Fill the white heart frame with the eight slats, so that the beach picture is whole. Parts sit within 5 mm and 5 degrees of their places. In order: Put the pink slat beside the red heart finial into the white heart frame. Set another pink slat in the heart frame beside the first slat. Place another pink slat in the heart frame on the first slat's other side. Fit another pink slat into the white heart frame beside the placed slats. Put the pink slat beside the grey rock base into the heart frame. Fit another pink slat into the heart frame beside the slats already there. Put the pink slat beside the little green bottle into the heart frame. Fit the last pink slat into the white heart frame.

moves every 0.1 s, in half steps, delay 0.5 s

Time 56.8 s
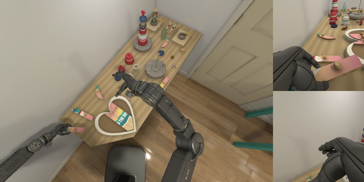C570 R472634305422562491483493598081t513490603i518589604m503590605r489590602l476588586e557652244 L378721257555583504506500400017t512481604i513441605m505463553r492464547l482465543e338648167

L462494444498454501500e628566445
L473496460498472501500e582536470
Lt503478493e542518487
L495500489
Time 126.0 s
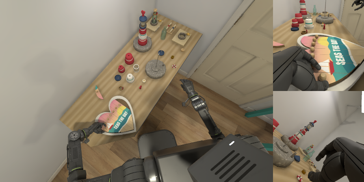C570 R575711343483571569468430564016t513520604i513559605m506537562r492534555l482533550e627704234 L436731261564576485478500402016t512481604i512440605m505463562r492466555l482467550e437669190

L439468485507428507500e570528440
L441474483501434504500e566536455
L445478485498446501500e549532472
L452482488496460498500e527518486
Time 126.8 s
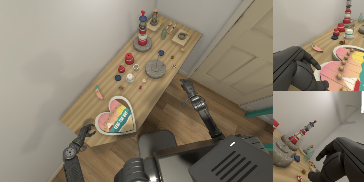C570 R575711343483571569468430564016t513520604i513559605m506537562r492534555l482533550e627704234 L422717259552580530538510408016t512481604i512440605m505463562r492466555l482467550e450667169

hold
hold
hold
B503496500
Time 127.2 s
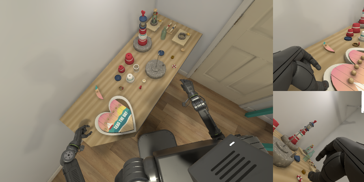C570 R575711343483571569468430564016t513520604i513559605m506537562r492534555l482533550e627704234 L416715258548580536550509414016t512481604i512440605m505463562r492466555l482467550e453669167

B509490500
B517482500
B524475500
B530467501
B535461501
B540457501
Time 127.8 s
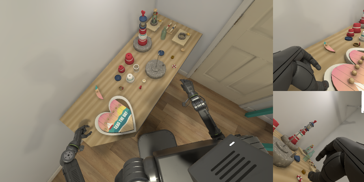C570 R576711343483571569468430564016t513520604i513559605m506537562r492534555l482533550e628704234 L416715258548580536551509414016t512481604i512440605m505463562r492466555l482467550e454669167

B544453500
B547450500
B548447500
B549447501
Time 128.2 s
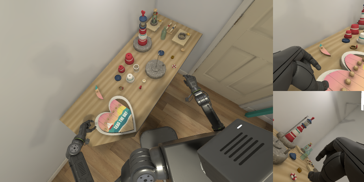C570 R583711354483571569468430564016t513520604i513559605m506537562r492534555l482533550e635704245 L424715269548580536551509414016t512481604i512440605m505463562r492466555l482467550e461669178

B549447501
B548449501
B545451500
B541455500
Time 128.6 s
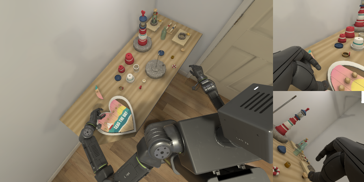C570 R598711375483571569468430564016t513520604i513559605m506537562r492534555l482533550e650704266 L438715290548580536551509414016t512481604i512440605m505463562r492466555l482467550e476669199

B537460500
B532466501
B526472501
B519478501
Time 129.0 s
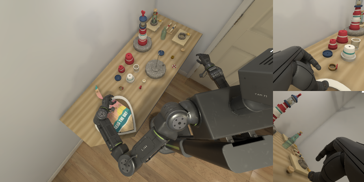C570 R614711400483571568468430564016t513520604i513559605m506537562r492534555l482533550e666704291 L455715315548580536551509414016t512481604i512440605m505463562r492466555l482467550e493669223

B513486500
B506494500
hold
hold
